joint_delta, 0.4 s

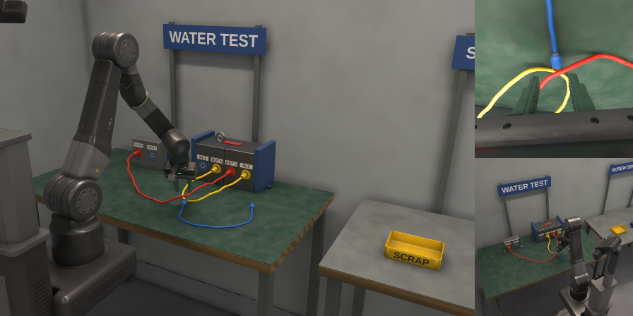R joints 9 33 103 29 23 -51, 520 -85 82, 41 13 -90, -30 95 0, 38. Torso joints 433. Base. Camera -797 -866 712, 87 37 -32, 40 -92 2

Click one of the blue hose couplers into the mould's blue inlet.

R505507509526490464500 B500500500
